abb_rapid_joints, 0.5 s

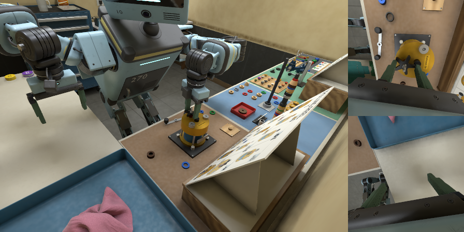R joints 68 128 -22 131 125 -82 20, 295 -439 211, 0 0 -100, 0 -100 0, 110. L joints 133 7 -86 91 -81 95 -17, 471 -39 140, 0 0 -100, 98 -20 0, 48. Torso joints 289. Base. Camera 862 -513 577, -57 55 -61, 66 75 6
T_ROB_R: MoveAbsJ [68.0,128.2,-22.0,130.8,124.8,-82.2,20.0], vmax, fine, tool0;
T_ROB_R: g_MoveTo 110.0;
T_ROB_L: MoveAbsJ [133.3,7.1,-86.0,91.0,-80.9,94.8,-17.1], vmax, fine, tool0;
T_ROB_L: g_MoveTo 48.1;
Set_torso [288.9];
Set_base [0.0,0.0,0.0];

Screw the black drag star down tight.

T_ROB_R: MoveAbsJ [67.9,128.2,-21.9,130.9,124.7,-82.2,20.1], vmax, fine, tool0;
T_ROB_L: MoveAbsJ [133.3,7.7,-86.0,91.5,-80.9,94.8,-14.9], vmax, fine, tool0;
T_ROB_L: g_MoveTo 37.7;
Set_base [0.0,0.2,0.0];
